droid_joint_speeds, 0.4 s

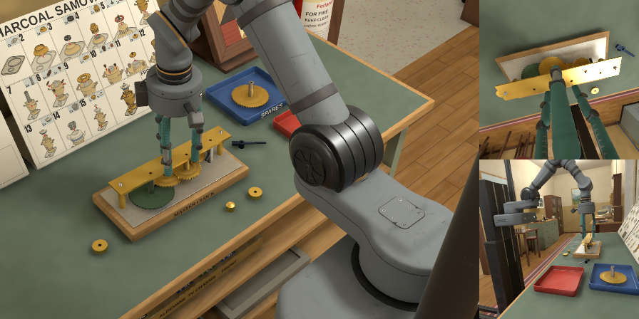R joints 4 -1 42 105 -10 39 -40, 590 -28 98, -1 0 -100, 46 -89 0, 60. Torso joints 781. Base. Camera -181 618 1017, 50 -54 -67, -70 -71 5

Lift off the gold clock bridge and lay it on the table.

[-0.14, 0.11, -0.26, 0.02, -0.08, 0.29, -0.05, 0.60, 0.000, 0.000, 0.000, 0.000]
